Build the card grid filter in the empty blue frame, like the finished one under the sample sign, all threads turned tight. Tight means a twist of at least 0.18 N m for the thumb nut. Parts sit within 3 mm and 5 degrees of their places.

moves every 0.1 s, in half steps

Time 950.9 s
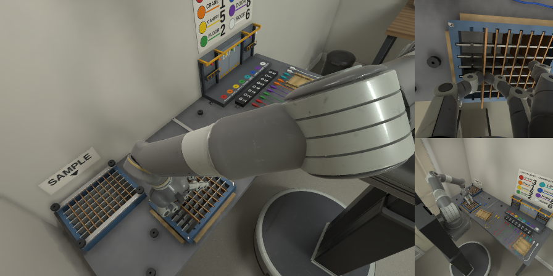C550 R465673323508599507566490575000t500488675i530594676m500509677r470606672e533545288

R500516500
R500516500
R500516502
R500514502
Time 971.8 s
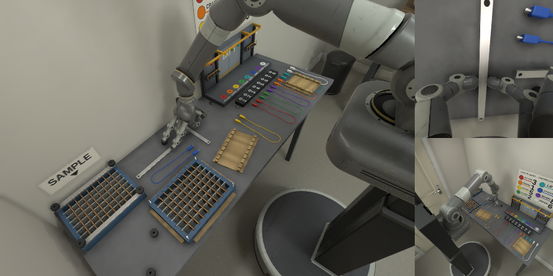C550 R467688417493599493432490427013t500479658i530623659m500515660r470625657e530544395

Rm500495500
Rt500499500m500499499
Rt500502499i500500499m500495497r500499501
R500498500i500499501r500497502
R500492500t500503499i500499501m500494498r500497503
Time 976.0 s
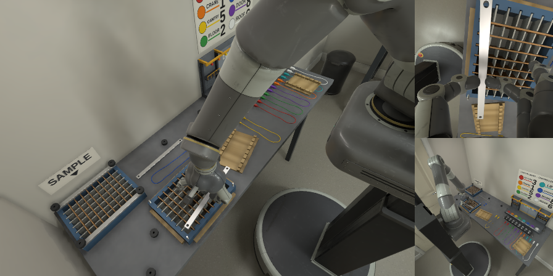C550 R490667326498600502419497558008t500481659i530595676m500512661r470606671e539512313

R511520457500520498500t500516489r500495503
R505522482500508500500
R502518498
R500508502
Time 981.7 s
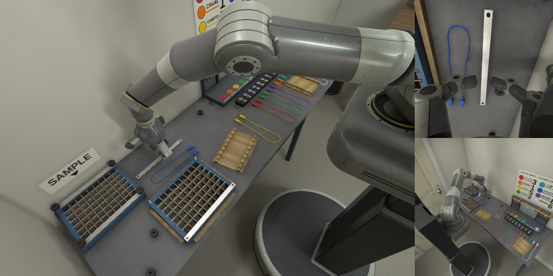C550 R439676379497600502425496566022t500476658i530619662m500521660r470619662e514550344

Ri500504497r500507494
R495502508i500508494r500506495
Ri500509493r500509492
Ri500510492
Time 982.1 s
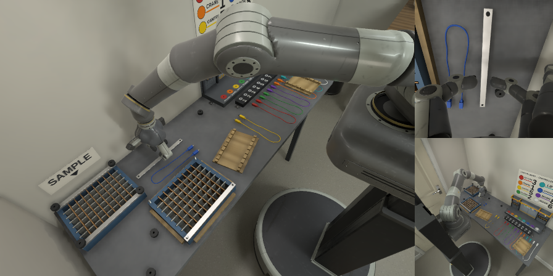C550 R439677379496600503425496566022t500476658i530618663m500521660r470618663e514550344

R495508510i500508493r500510491
R493516513i500510491r500510490
R491532515498500496500r500510490
R487544517i500511490r500510490
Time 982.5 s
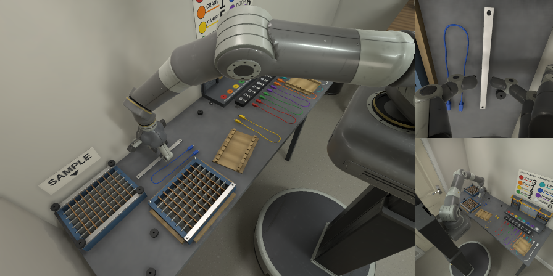C550 R439680379495600504425494566022t500476658i530619662m500521660r470619662e513552344

R487544519i500512489r500513488
R489536517r500514486
R491528517i500514487r500516485
R489520517i500514486r500515485
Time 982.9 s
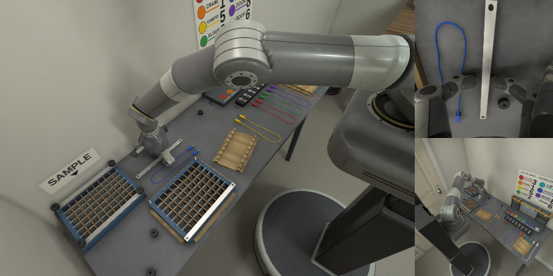C550 R439687379495600505425493566022t500476658i530618662m500521660r470618662e512557344

Ri500515485r500515484
R487510519i500515485r500515484
Ri500516484r500515484
Ri500516483r500516483
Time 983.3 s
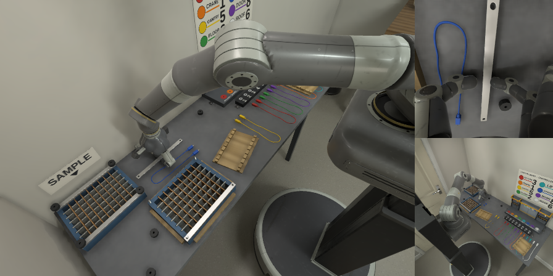C550 R439688379494600505425492566022t500476658i530620661m500522660r470620661e512557344

Rt500504500i500512488r500512488
R486506521t500505500i500506494r500506494
Ri500504496r500504496
Rt500504500
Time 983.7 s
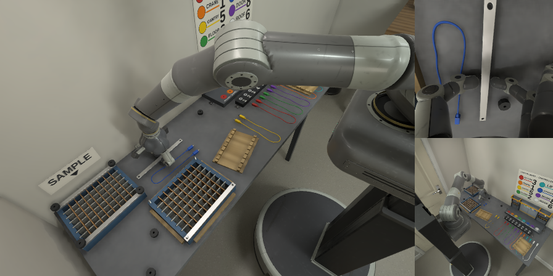C550 R438687380493600506425491566019t500480658i530617664m500522660r470617664e512557344

Rt500503500
Rt500503500
Rt500499499i500510491m500497499r500510491
Rt500501498i500508493m500493497r500508493
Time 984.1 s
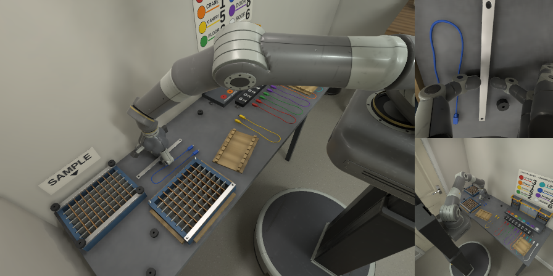C550 R438688380495600504425493566016t500482658i530614666m500521660r470614666e512558345

Rt500502498i500507495m500492497r500507494
Ri500506495r500506495
Rm500498500
Ri500504497m500498500
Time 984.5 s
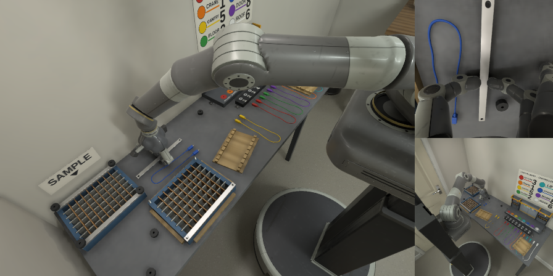C550 R438688381496600504425494566010t500483657i530612667m500516658r470611668e512559346

R497504508t500502499i500503498m500497499
R497500508t500503499r500508494
R497492508i500502498
R497486508m500496498r500508494
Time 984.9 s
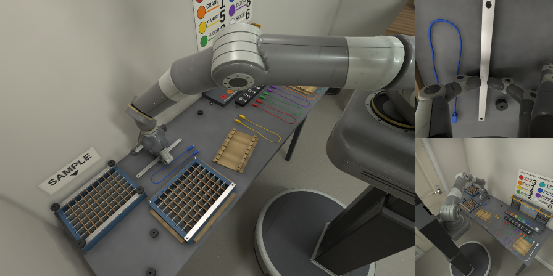C550 R438687381497600503425496566009t500483657i530611668m500516658r470610669e512559347

R496478506t500504499i500502498m500494498r500508494
R498468504r500508494
R498460504t500505498i500502499m500493497r500508494
R496464502t500506497i500501500m500491496r500507495
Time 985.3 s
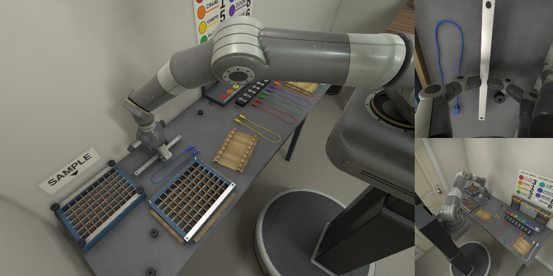C550 R438682382498600501425498566009t500484658i530610668m500516659r470610669e513556347

R496472502m500490495r500505496
R498484502t500507496i500500499r500504497
Rt500508496i500499500m500489494
Rm500488494r500501499
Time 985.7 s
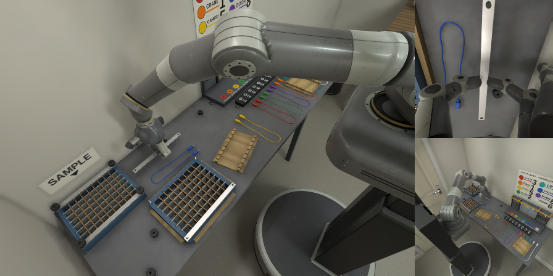C550 R437678382498600501425498566009t500484658i530608669m500516659r470608670e513553347

Rt500509495i500499501m500487493r500500499
R500496500
R500488498t500510494i500498502m500485492r500498501
R500478498
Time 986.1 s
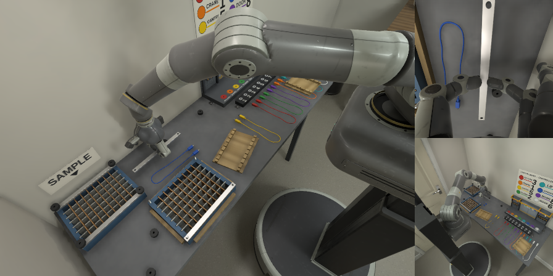C550 R437677382498600502425497566008t500484658i530607670m500516659r470608669e513552347

R504460496t500511494i500496502m500484491r500496502
R509448487i500498501m500483490r500496502
R523456460
R541476433t500512492i500497501m500482489r500497502e518446444
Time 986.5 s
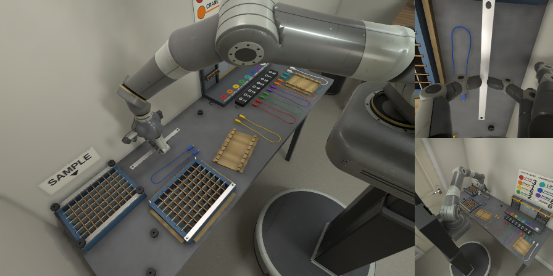C550 R440668378497600502425497566008t500484659i530604672m500516659r470603672e516542343

R548490420
R548496418t500513492i500496502m500481489r500497502
R548498420t500514491i500497502m500480488r500497502
R548502422
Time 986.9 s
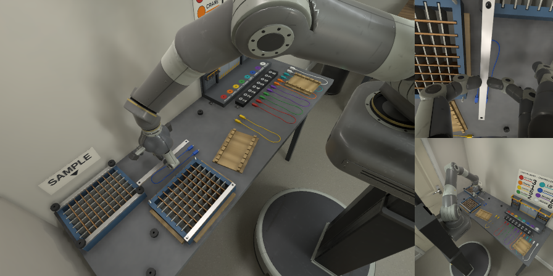C550 R451667360497600502425497566008t500484659i530600674m500516659r470600674e521532330

R539512437i500497502m500479487r500497501
R527522458
R512524479t500515490i500497501m500478486r500497501
R504522494498500498500
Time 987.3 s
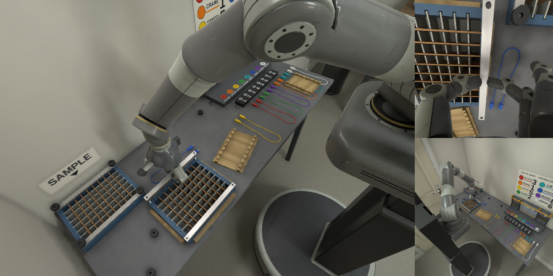C550 R457671349498600502425497566008t500484659i530597675m500516659r470597675e523530324

hold
R500502502
Ri500499500r500498501
hold
hold
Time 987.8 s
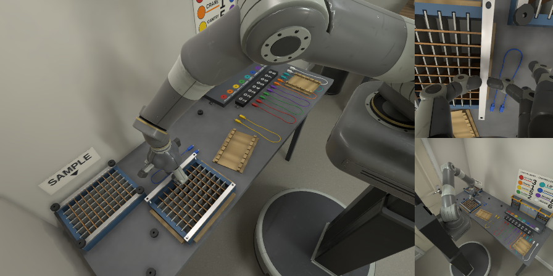C550 R457672349498600501425498566008t500484659i530595676m500516659r470595676e522531325

R502504500
R502508500
R502510500
R500510502
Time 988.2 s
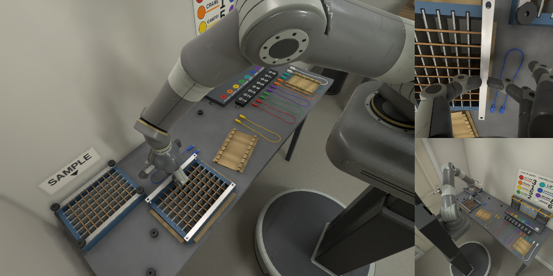C550 R457674349498600501425498566008t500484659i530595676m500516659r470595676e522532325

R500512500
R500510500
R500510500
R500508500
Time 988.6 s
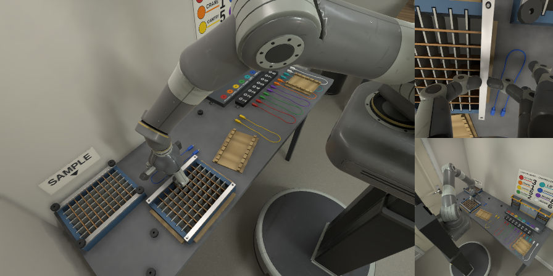C550 R457676349498600501425498566008t500484659i530595676m500515659r470595676e521534325

R500504500
hold
hold
Rt500508495m500488494
R502500500t500499500m500499500
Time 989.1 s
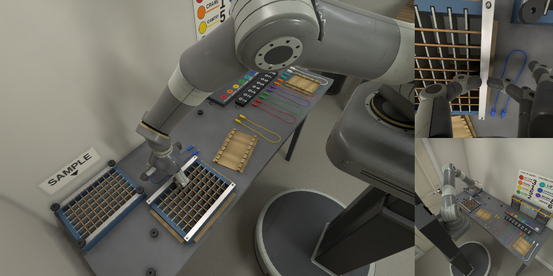C550 R457677349498600501425498566008t500484659i530595676m500515659r470595676e521535325

Rt500498500m500501500
Rt500497500m500503500
Rt500495500i500502499m500505500r500502499
R500500500t500490500i500514493m500509501r500515492
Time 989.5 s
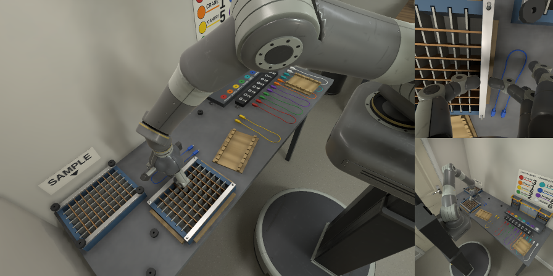C550 R457677349498600501425498566015t500480659i530596675m500519660r470596676e521534325

Ri500517491m500507500r500517491
Rt500494499i500520488r500516490
Ri500515490r500515489
Ri500512491r500513490
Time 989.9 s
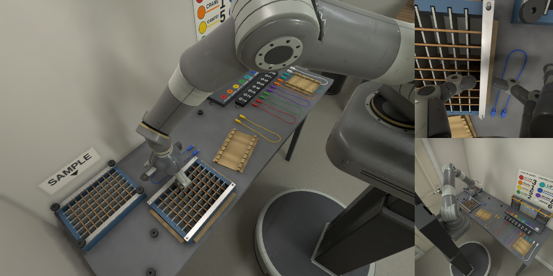C550 R457677349498600501425498566028t500474658i530618663m500525660r470616663e521535325

Ri500508493r500509493
Rr500505496
Rr500503498
Ri500502499
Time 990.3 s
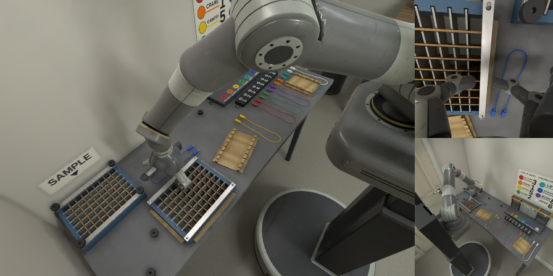C550 R457677349498600501425498566028t500473658i530624657m500525660r470625657e521535325

hold
R500494500
R500486500
R500474500
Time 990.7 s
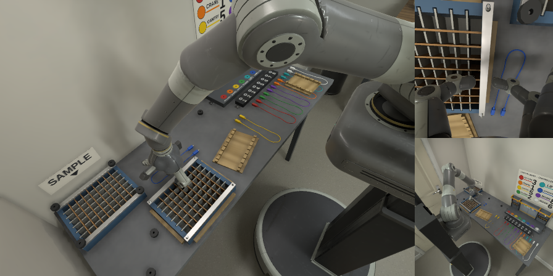C550 R457675349498600501425498566028t500473658i530625657m500525660r470625657e521534325

R500460500
R500458500
R502470502
R500484502
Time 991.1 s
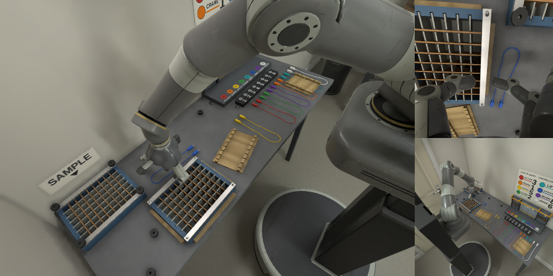C550 R457667349498600501425497566028t500473658i530625657m500525660r470625657e524528325

R500494500
hold
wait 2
Rt500498503m500502503
Rt500488512m500516513
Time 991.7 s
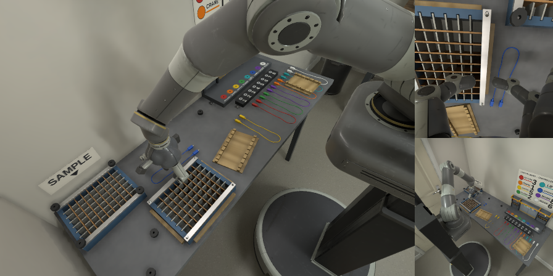C550 R457667349498600501425498566031t500472659i530625657m500526662r470625657e524528325

Rt500461521m500540520
Rt500448518m500551516
Rt500448507m500544506
Rt500468498
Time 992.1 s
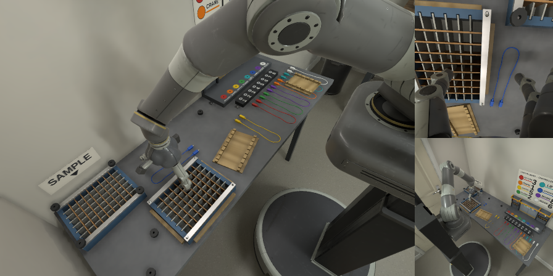C550 R457667349498600501425498566139t500418679i530625657m500580680r470625657e524528325

Rt500483496m500515497
hold
Rt500496499
R500496502502498500500t500507500m500491500
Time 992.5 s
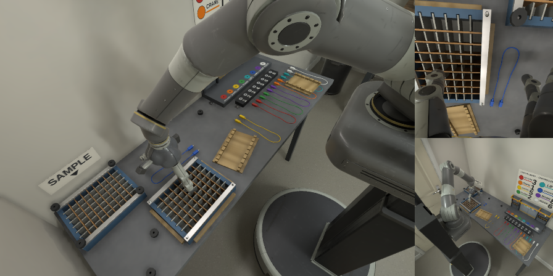C550 R457667349498600501425498566152t500408676i530625657m500590678r470625657e524528325

R498490502t500512500m500488500
R498488502500498500500m500489499
R498488504500496500500t500509499m500490500
R497490512500490500500t500507499m500489500e500496506
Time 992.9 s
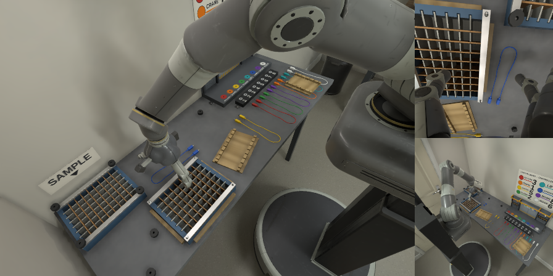C550 R457664350498600502423497563130t500421677i530625657m500574678r470625657e525526325

R492494527500478500500t500507499m500488500e494502521
R487498539500468500500t500507500m500489500e491504537
R487500543500466500500t500507500m500489500e491504543
R485500545500464500500t500508500m500488500e491504545
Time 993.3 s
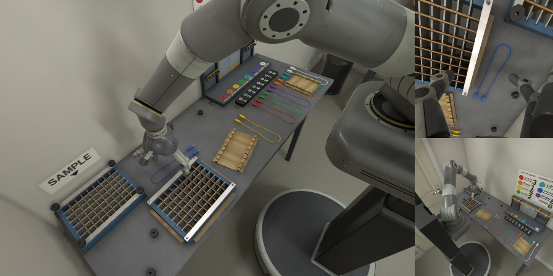C550 R454664359498600502410497543108t500429676i530625657m500560678r470625657e523527331

R484500547498460500500t500508500m500488500e490508549
R484500551498458500500t500509500m500488500
R482500554500456500500t500509500m500488500
R482498552500456500500t500509500m500488500
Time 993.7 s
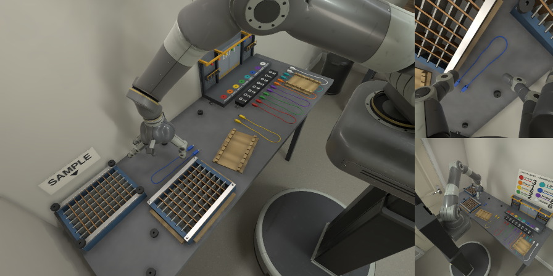C550 R450664370498600500400498510084t500438676i530625657m500546678r470625657e521529343

R482500552500456502500t500510500m500488500
R482500554500458502500t500510500m500488500
R484500551500458500500t500510500m500488500
R484500551500458500500t500511500m500495500
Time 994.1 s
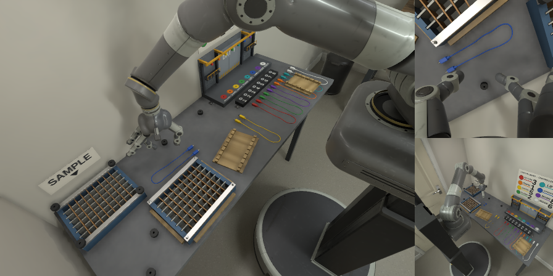C550 R446664382498600499403498475059t500449676i530625657m500532678r470625657e520532354

R482500552500456500500t500511500m500495500
R482500552500456502500t500512500
R484502551498458502500t500512500
R486506547500464500500t500512500
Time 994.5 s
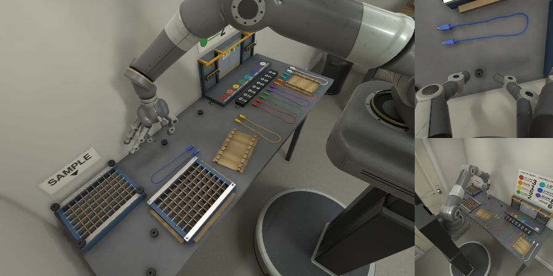C550 R442664393498600498417497445043t500462676i530625657m500529678r470625657e520538365

R487516537500472500500t500506498i500499501m500491497r500499501
R490522525500476502500t500504499i500500499m500500499r500500499
R492524525500478502500t500503500m500502501
R494520521500484500500
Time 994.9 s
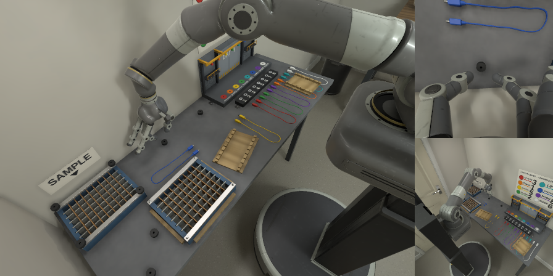C550 R440669399498600498428497430036t500468676i530621660m500527678r470621660e519545371

R497518508i500503497m500502501r500503497
R498516500i500503497r500503497
R500514500i500503497r500503497
R502510500
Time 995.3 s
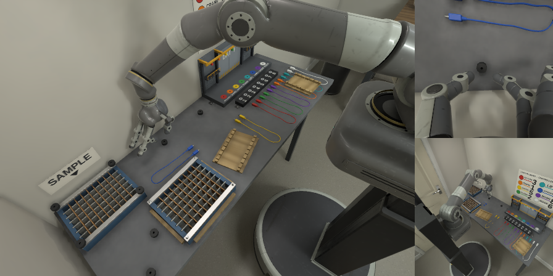C550 R439672400498600498429497429036t500469676i530619662m500528678r470619662e518549372

Ri500503497r500503497
R500500500i500506495r500503497
Rr500503497
Rr500504497
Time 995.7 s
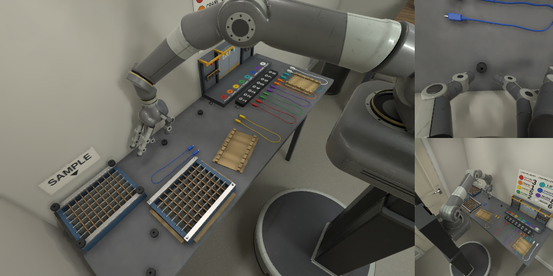C550 R439673400498600498429497429036t500469676i530623659m500528678r470616664e518550372

R502502500500504500500
R502506500500510500500
R502514502500518500500r500505496
R502522504500526500500r500505496
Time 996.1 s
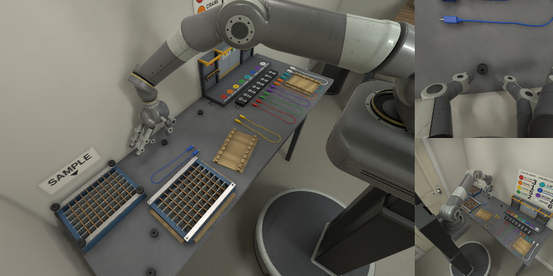C550 R440675400498600498422497437036t500469676i530624657m500528678r470622660e518551372

R502528502500526502500
R502532500500518502500
R504530500500510500500r500502498
R500522500
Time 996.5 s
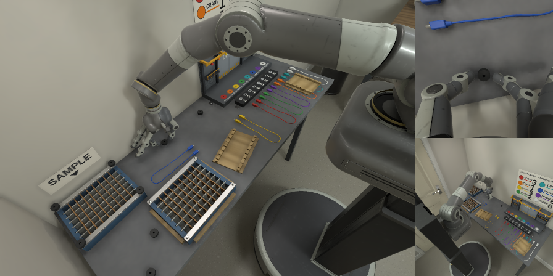C550 R440682400497600498415497447036t500469676i530624657m500528678r470623659e517555372

R498512500
Rr500503497
hold
hold
Rt500506500m500495500r500502498
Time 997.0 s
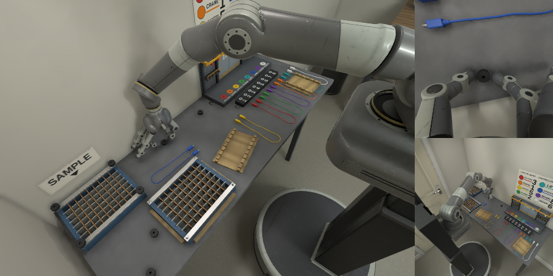C550 R440683400497600498415497447036t500469676i530624657m500528678r470622659e517556372

hold
Rm500495500
Rt500505500m500495500
Rt500504499m500494498r500502498
Rt500508497i500496503m500488495r500499501
